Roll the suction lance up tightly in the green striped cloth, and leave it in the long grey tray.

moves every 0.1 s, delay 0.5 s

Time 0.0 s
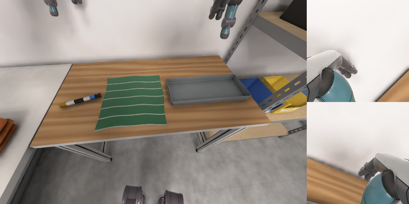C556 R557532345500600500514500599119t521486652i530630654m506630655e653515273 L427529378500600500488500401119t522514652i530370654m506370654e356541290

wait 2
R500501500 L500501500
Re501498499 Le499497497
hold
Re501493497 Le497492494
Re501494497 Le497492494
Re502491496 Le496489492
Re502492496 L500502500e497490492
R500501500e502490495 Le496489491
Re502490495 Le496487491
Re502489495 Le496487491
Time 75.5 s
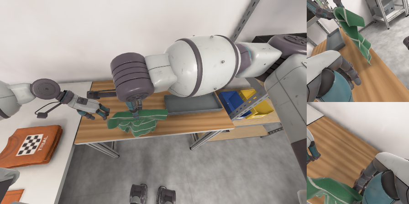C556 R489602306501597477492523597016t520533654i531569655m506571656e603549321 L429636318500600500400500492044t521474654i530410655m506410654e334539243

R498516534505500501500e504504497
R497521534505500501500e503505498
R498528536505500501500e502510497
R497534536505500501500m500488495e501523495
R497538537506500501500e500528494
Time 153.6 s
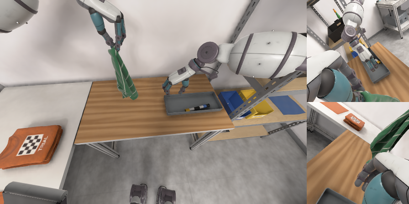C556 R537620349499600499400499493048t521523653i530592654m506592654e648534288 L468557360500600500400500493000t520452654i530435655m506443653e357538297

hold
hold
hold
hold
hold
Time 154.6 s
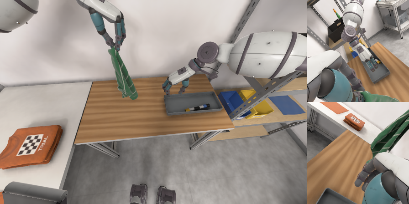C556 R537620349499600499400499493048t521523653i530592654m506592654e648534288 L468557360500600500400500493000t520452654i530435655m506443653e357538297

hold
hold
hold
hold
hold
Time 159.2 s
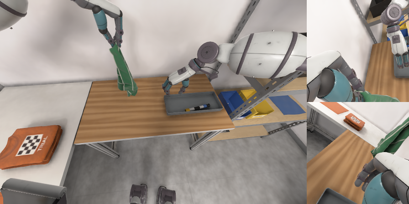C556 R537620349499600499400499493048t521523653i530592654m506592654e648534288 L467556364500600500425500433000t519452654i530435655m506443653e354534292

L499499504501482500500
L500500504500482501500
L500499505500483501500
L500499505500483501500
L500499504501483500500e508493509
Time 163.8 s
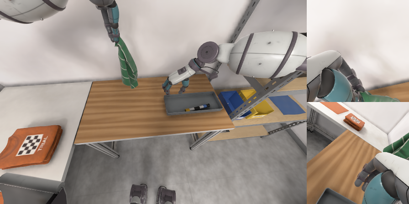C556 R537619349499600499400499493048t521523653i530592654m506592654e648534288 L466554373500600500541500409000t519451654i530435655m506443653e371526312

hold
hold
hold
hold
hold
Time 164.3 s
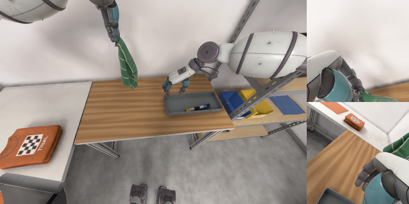C556 R537619349499600499400499493048t521523653i530592654m506592654e648534288 L466554373500600500541500409000t519451654i530435655m506443653e371526312

hold
hold
hold
hold
hold
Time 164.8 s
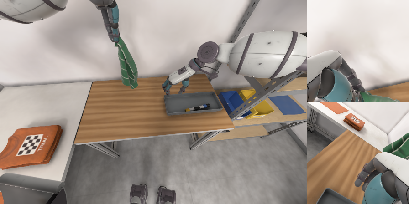C556 R537619349499600499400499493048t521523653i530592654m506592654e648534288 L466554373500600500541500409000t519451654i530435655m506443653e371526312

hold
hold
hold
hold
hold
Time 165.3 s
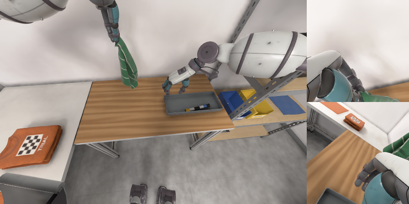C556 R537619349499600499400499493048t521523653i530592654m506592654e648534288 L466554373500600500541500409000t519451654i530435655m506443653e371526312

hold
hold
hold
hold
hold
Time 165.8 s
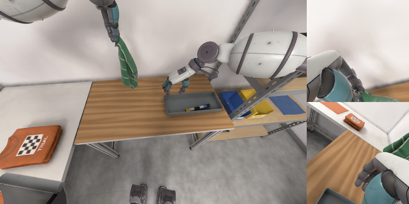C556 R537619349499600499400499493048t521523653i530592654m506592654e648534288 L466554373500600500541500409000t519451654i530435655m506443653e371526312

hold
hold
hold
hold
hold
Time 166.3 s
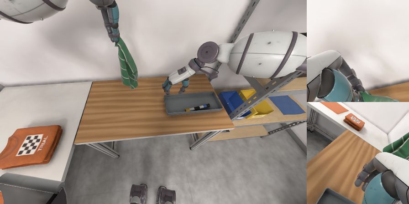C556 R537619349499600499400499493048t521523653i530592654m506592654e648534288 L466554373500600500541500409000t519451654i530435655m506443653e371526312

hold
hold
hold
hold
R492498499505500500500t500504500i500498500m500498500
R483495498510501500500t500507500i500496500m500495500e499487501
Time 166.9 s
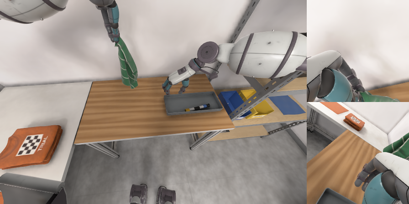C556 R537619349499600499400499493048t521523653i530592654m506592654e648534288 L466554373500600500541500409000t519451654i530435655m506443653e371526312

R469491497516502500500i500496500e493478506
R460488497520503500500t500505500i500496500m500495500e487470511
R459488496521502500500i500496500e482464514
R464490495519501501500t500499500i500501500m501500500e483470513
R468491495517501501500t500505499i500497500m500498500e487491511
R468493495517501501500t500501500i500499500m500499500e493524510
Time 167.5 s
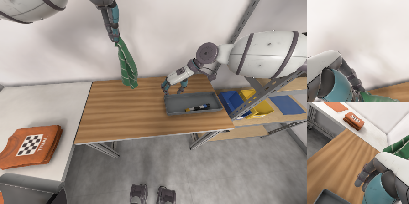C556 R534619349499600506400500493043t521527653i530590654m506590654e648532288 L466554373500600500541500409000t519451654i530435655m506443653e371526312

R466492497518501501500t500502500i500499500e496543510
R464493497520502501500t500498500i500499500e492551513
R460491500520502501500t500499500e483552517
R457491503520502501500
R460492506516502501500
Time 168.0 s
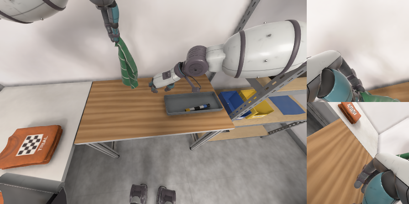C556 R517614349501593537400502498035t522531653i530587654m506586654e641519294 L466555373500600500541500409000t519451654i530435655m506443653e372526312

R466494509511502501500
R472496513506501501500
R474498516
R477499515502500500500e477501515
R481499512
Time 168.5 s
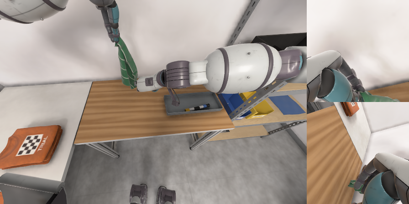C556 R498609349502577564400502501032t521532653i530584654m506584654e633541302 L466554373500600500541500409000t519451654i530435655m506443653e371526312

R488499508
hold
hold
hold
hold
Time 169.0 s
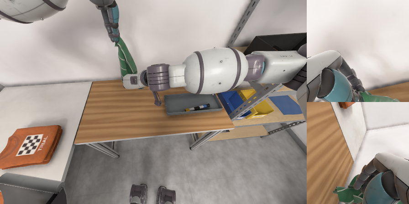C556 R483607356502570571400501503032t521532653i530584654m506584654e620548311 L466554373500600500541500409000t519451654i530435655m506443653e371526312

hold
hold
hold
hold
hold
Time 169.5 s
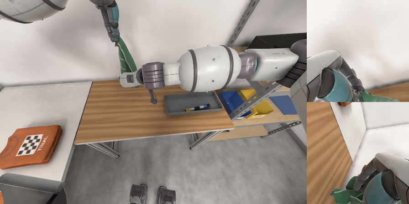C556 R480606358502569572400501503032t521532653i530584654m506584654e617547313 L466554373500600500541500409000t519451654i530435655m506443653e371526312

hold
hold
hold
hold
hold
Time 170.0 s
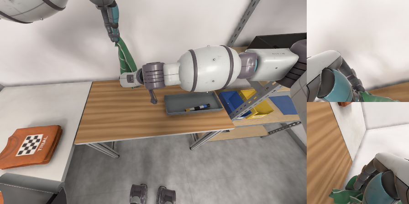C556 R480606358502569572400501503032t521532653i530584654m506584654e617548313 L466554373500600500541500409000t519451654i530435655m506443653e371526312

hold
hold
hold
hold
hold
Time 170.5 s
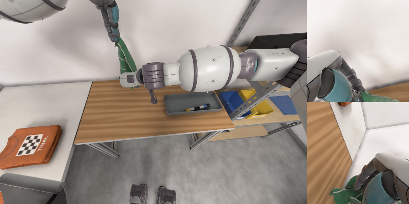C556 R480606358502569572400501503032t521532653i530584654m506584654e617548313 L466554373500600500541500409000t519451654i530435655m506443653e371526312

hold
hold
hold
hold
hold
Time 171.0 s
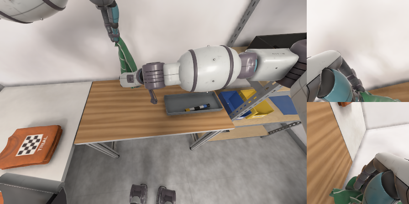C556 R480606358502569572400501503032t521532653i530584654m506584654e617548313 L466554373500600500541500409000t519451654i530435655m506443653e371526312

hold
hold
hold
hold
hold
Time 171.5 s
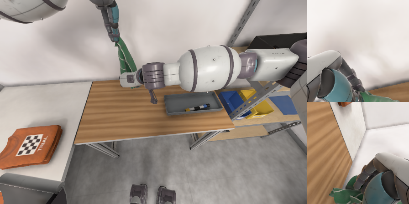C556 R480606358502569572400501503032t521532653i530584654m506584654e617548313 L466554373500600500541500409000t519451654i530435655m506443653e371526312

R500500506
R501500513
R501500519
R501501520
R500501520
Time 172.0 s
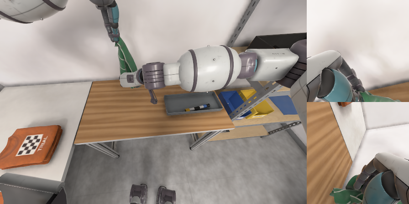C556 R480606358502569572400501503032t521532653i530584654m506584654e617548313 L466554373500600500541500409000t519451654i530435655m506443653e371526312

R500500520e497494502
R501500518e498493502
R501500516
R501501509
hold
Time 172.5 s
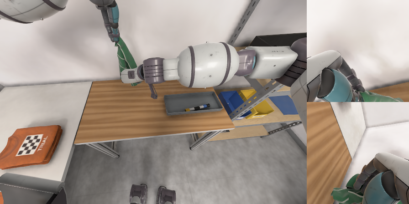C556 R480607365502569572400501503032t521532653i530584654m506584654e617547313 L466554373500600500541500409000t519451654i530435655m506443653e371526312

hold
L500500500
hold
hold
hold
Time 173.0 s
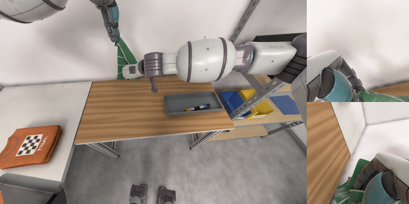C556 R480606373502569572400501503032t521532653i530584654m506584654e615544314 L466554373500600500541500409000t519451654i530435655m506443653e371526312

hold
hold
hold
hold
hold
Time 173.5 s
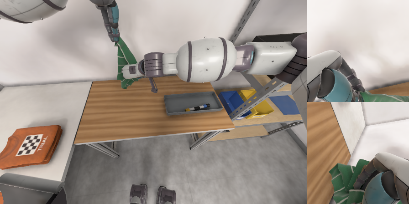C556 R481607373502569572400501503032t521532653i530584654m506584654e616544314 L466554373500600500541500409000t519451654i530435655m506443653e371526312

hold
hold
hold
hold
hold
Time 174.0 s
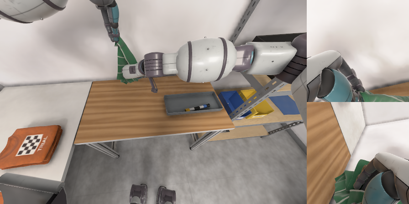C556 R481607373502569572400501503032t521532653i530584654m506584654e616544314 L466554373500600500541500409000t519451654i530435655m506443653e371526312

hold
hold
hold
hold
hold
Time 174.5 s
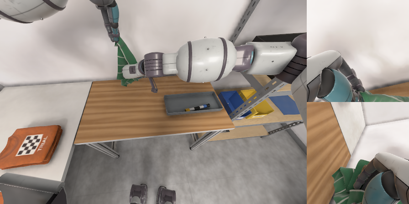C556 R481607373502569572400501503032t521532653i530584654m506584654e616544314 L466554373500600500541500409000t519451654i530435655m506443653e371526312

hold
hold
hold
hold
hold
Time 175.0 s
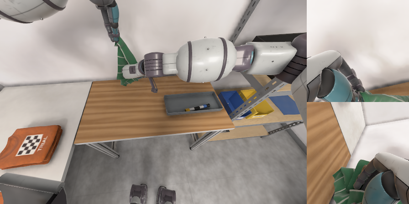C556 R481607373502569572400501503032t521532653i530584654m506584654e616544314 L466554373500600500541500409000t519451654i530435655m506443653e371526312

hold
hold
hold
hold
hold
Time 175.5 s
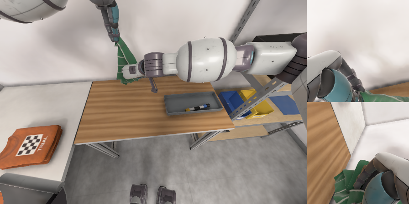C556 R481607373502569572400501503032t521532653i530584654m506584654e616544314 L466554373500600500541500409000t519451654i530435655m506443653e371526312

hold
hold
hold
hold
hold
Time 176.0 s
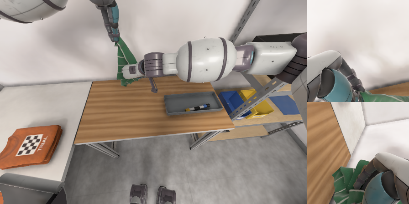C556 R481607373502569572400501503032t521532653i530584654m506584654e616544314 L466554373500600500541500409000t519451654i530435655m506443653e371526312

hold
hold
hold
hold
hold
hold
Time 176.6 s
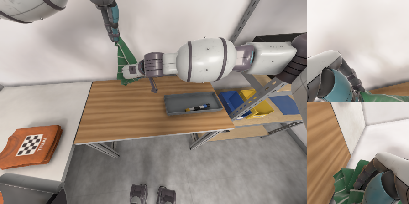C556 R481607373502569572400501503032t521532653i530584654m506584654e616544314 L466554373500600500541500409000t519451654i530435655m506443653e371526312

hold
hold
hold
hold
hold
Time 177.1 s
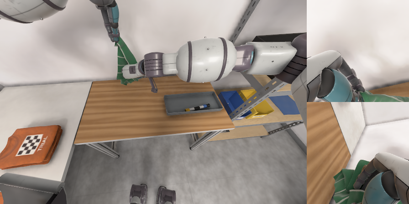C556 R481607373502569572400501503032t521532653i530584654m506584654e616544314 L466554373500600500541500409000t519451654i530435655m506443653e371526312

hold
R500500502500505500500
R500500504500511500500
R500501506500514501500
R500500507500515501500
R500501506500515500500
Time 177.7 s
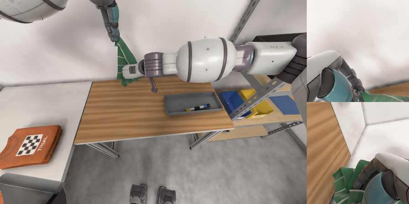C556 R481607373502569572400501503032t521532653i530584654m506584654e616544314 L466554373500600500541500409000t519451654i530435655m506443653e371526312

R500500505500513500500e484505507
R500501503500508500500
hold
hold
Rt500501500i500499500m500498500
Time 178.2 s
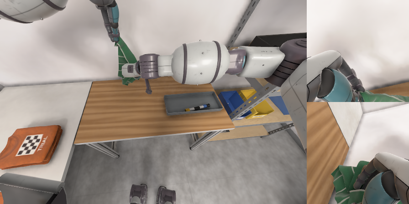C556 R481607375514570570402500520032t521532653i530584654m506584654e612550316 L466554373500600500541500409000t519451654i530435655m506443653e371526312

Rt500504500i500496500m500495500
hold
Rt500504500i500496500m500495500
Rt500503500i500496500m500495500
Rt500503500i500496500m500495500
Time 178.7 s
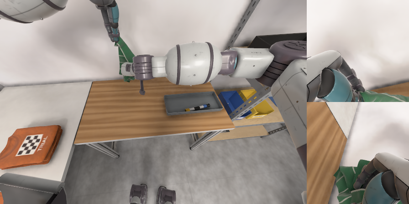C556 R482607376522570568405500532032t521532653i530584654m506584654e608551318 L466554373500600500541500409000t519451654i530435655m506443653e371526312

Rt500503500i500496500m500495500
Rt500504500i500496500m500495500
Ri500496500m500495500
Rt499504500i500496500m500495500
Rt499504500i500495500m500495500
